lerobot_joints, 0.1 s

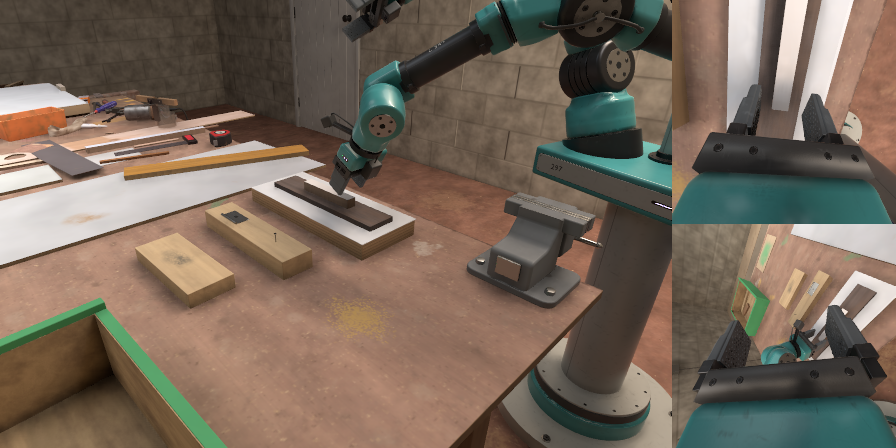R joints 6 12 104 67 -4 136, 644 -369 426, 90 -1 -45, -31 -73 -61, 94. L joints -32 75 59 6 36 131, 723 -248 107, 13 -48 -87, -97 -26 0, 52. Camera 1158 551 471, -40 -79 -46, -89 46 -1
{"right_j1.pos": 5.7, "right_j2.pos": 12.3, "right_j3.pos": 104.1, "right_j4.pos": 66.9, "right_j5.pos": -4.3, "right_j6.pos": 136.1, "right_grip.pos": 100, "left_j1.pos": -31.9, "left_j2.pos": 74.5, "left_j3.pos": 58.5, "left_j4.pos": 5.6, "left_j5.pos": 36.2, "left_j6.pos": 131.1, "left_grip.pos": 55}

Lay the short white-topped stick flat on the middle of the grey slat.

{"right_j1.pos": 5.7, "right_j2.pos": 12.3, "right_j3.pos": 104.1, "right_j4.pos": 66.9, "right_j5.pos": -4.4, "right_j6.pos": 136.1, "right_grip.pos": 100, "left_j1.pos": -32.2, "left_j2.pos": 69.4, "left_j3.pos": 62.9, "left_j4.pos": 5.7, "left_j5.pos": 37.6, "left_j6.pos": 131.1, "left_grip.pos": 55}
